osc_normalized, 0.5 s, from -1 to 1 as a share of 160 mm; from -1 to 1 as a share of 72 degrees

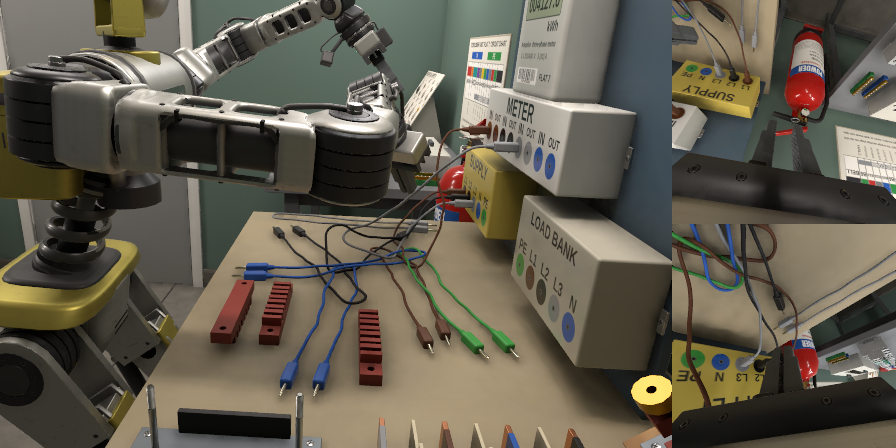R 483 122 110, 42 49 -76, -77 64 -1, 2. L 483 326 266, 64 -5 -77, 8 100 0, 21. Base. Camera 306 -764 334, 5 95 -32, 100 -4 4

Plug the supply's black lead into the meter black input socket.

[-0.002, 0.016, -0.354, 0.000, 0.000, 0.093, 0.89, 0.000, 0.000, 0.000, 0.000, 0.000, 0.000, 0.62, 0.000, 0.000, 0.000]
